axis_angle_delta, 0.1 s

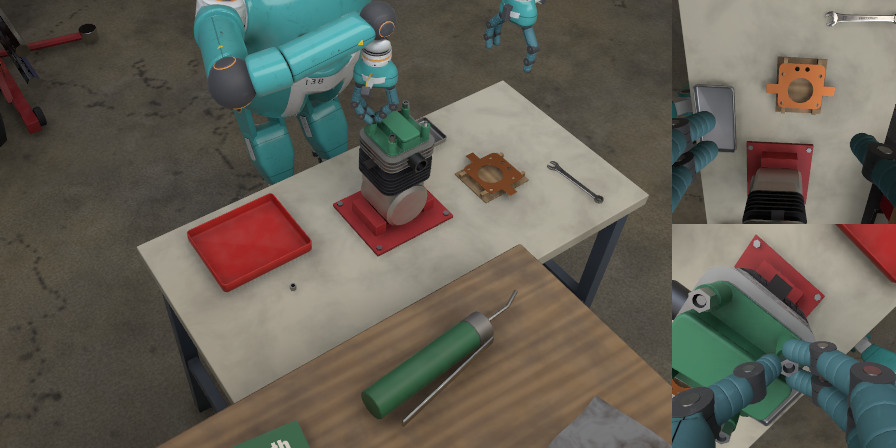R 419 -66 300, 0 0 -100, -75 -66 0, 1, tips 0 -10 145, 12 7 146, -12 8 147. L 454 279 339, 1 -1 -100, 100 -1 1, 95, tips 0 56 145, 12 -56 147, -12 -56 147. Base. Camera 1422 -826 1374, -55 36 -75, 56 83 -1

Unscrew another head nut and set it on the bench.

right position: 0.0 -0.1 0.0; rotation: 0.00 0.00 -1.00 4.0; gripper: 0.3; thumb: 0.0 -0.2 0.0; index: 0.0 0.2 0.0; middle: 0.0 0.2 0.0
left position: 0.0 0.0 0.0; gripper: 9.5; thumb: 0.0 0.1 0.0; index: 0.0 0.0 0.0; middle: 0.0 0.0 0.0
base: 0.0 0.0 0.0
